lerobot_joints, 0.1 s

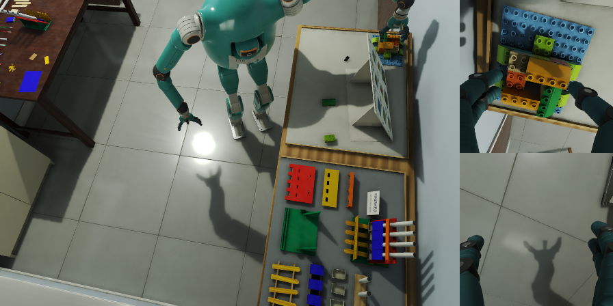R joints 8 44 -59 59 -150 17 132, 72 -418 339, 0 -1 -100, 1 100 -1, 126, tips 0 -75 146, 12 74 147, -12 74 147. L joints 97 126 -110 83 -66 63 -138, 261 717 884, 5 5 -100, -31 -95 -6, 82, tips 0 48 145, 12 -49 147, -12 -53 146. Torso joints 425. Base. Camera 1244 -280 2304, -42 3 -91, 28 95 -10
{"right_j1.pos": 8.2, "right_j2.pos": 43.8, "right_j3.pos": -59.0, "right_j4.pos": 58.8, "right_j5.pos": -150.1, "right_j6.pos": 17.4, "right_j7.pos": 131.8, "right_grip.pos": 100, "right_thumb_x.pos": 0.0, "right_thumb_y.pos": -74.9, "right_thumb_z.pos": 145.6, "right_index_x.pos": 11.5, "right_index_y.pos": 73.7, "right_index_z.pos": 146.7, "right_middle_x.pos": -11.5, "right_middle_y.pos": 73.7, "right_middle_z.pos": 146.7, "left_j1.pos": 97.0, "left_j2.pos": 126.2, "left_j3.pos": -109.9, "left_j4.pos": 83.1, "left_j5.pos": -65.8, "left_j6.pos": 62.5, "left_j7.pos": -138.3, "left_grip.pos": 65, "left_thumb_x.pos": 0.0, "left_thumb_y.pos": 48.5, "left_thumb_z.pos": 145.1, "left_index_x.pos": 11.5, "left_index_y.pos": -48.8, "left_index_z.pos": 147.3, "left_middle_x.pos": -11.5, "left_middle_y.pos": -52.5, "left_middle_z.pos": 146.4, "t1.pos": 425.4, "forward.pos": 0.0, "left.pos": 0.0, "turn_left.pos": 0.0}

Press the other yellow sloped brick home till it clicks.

{"right_j1.pos": 8.2, "right_j2.pos": 43.8, "right_j3.pos": -59.0, "right_j4.pos": 58.8, "right_j5.pos": -150.1, "right_j6.pos": 17.4, "right_j7.pos": 131.8, "right_grip.pos": 100, "right_thumb_x.pos": 0.0, "right_thumb_y.pos": -74.9, "right_thumb_z.pos": 145.6, "right_index_x.pos": 11.5, "right_index_y.pos": 73.6, "right_index_z.pos": 146.8, "right_middle_x.pos": -11.5, "right_middle_y.pos": 73.6, "right_middle_z.pos": 146.8, "left_j1.pos": 96.5, "left_j2.pos": 122.9, "left_j3.pos": -109.9, "left_j4.pos": 77.8, "left_j5.pos": -65.5, "left_j6.pos": 62.1, "left_j7.pos": -139.9, "left_grip.pos": 64, "left_thumb_x.pos": 0.0, "left_thumb_y.pos": 48.9, "left_thumb_z.pos": 145.0, "left_index_x.pos": 11.5, "left_index_y.pos": -49.2, "left_index_z.pos": 147.3, "left_middle_x.pos": -11.5, "left_middle_y.pos": -48.2, "left_middle_z.pos": 146.9, "t1.pos": 425.4, "forward.pos": 0.0, "left.pos": 0.1, "turn_left.pos": 0.0}
